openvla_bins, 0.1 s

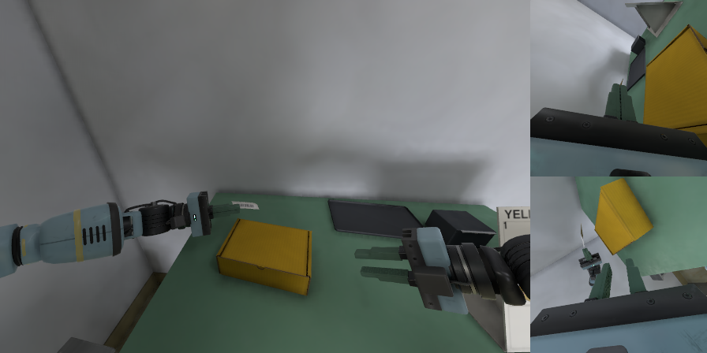R 194 168 343, -71 26 65, 31 95 -3, 25. L -84 92 503, 97 -10 20, 5 98 21, 0. Base. Camera 499, 0 -89 -47

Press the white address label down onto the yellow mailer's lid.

117 121 135 114 136 114 32 132 137 121 127 150 139 0 128 128 128
